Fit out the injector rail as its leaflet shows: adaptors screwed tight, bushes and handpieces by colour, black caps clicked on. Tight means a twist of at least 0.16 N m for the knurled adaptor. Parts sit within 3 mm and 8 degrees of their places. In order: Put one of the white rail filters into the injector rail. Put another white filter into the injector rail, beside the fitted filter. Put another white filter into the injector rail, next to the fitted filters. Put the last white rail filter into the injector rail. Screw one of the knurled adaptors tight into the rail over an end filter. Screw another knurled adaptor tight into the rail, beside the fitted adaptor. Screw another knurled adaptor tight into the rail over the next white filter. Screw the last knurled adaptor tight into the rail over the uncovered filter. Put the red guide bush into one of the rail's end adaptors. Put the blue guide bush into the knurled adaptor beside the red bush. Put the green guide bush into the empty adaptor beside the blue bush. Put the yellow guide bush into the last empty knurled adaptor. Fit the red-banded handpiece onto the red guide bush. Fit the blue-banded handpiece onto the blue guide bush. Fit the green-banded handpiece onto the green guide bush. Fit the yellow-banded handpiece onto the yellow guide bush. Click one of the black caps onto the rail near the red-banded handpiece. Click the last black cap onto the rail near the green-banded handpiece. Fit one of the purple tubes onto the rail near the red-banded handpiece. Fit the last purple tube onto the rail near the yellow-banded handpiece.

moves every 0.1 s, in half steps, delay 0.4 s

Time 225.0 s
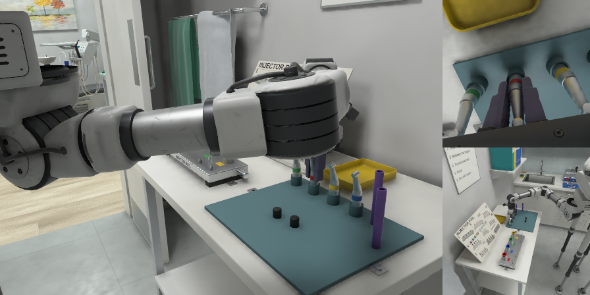C519 R549583435499600500546500411016e520525350

R486406517
R475406530
R464414544
R451432559
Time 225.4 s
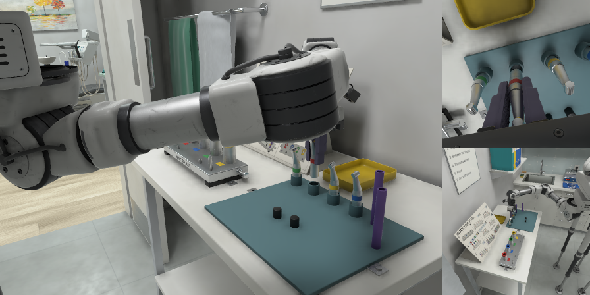C519 R549571435499600500546500411016e519520351

R442450570
R435472576e502484562
R433486581e502492566
R431494581
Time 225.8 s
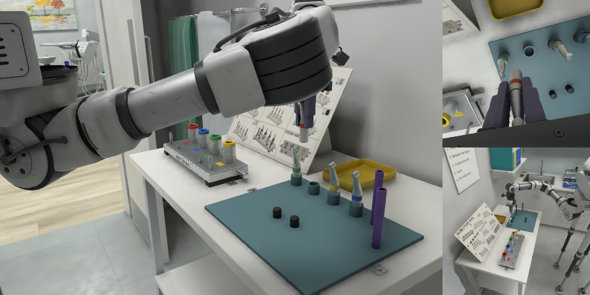C519 R543552442499600500546500411016e518510357

R431498581
R431502583
R431504583
R431506581
